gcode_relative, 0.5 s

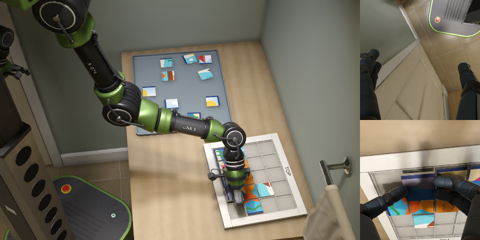R 209 -649 837, 0 0 -100, 76 65 0, 38, tips 0 -27 129, 12 28 130, -12 28 130. L 156 225 915, 21 1 -98, -98 -5 -21, 126, tips 0 75 145, 12 -74 147, -12 -74 147. Base. Camera -559 -908 2253, 53 31 -79, 51 -86 0

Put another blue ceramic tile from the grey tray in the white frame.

T1 G91 G1 X-0.1 Y0.7 Z-11.5 A0.0 B0.0 C0.0 S23.0
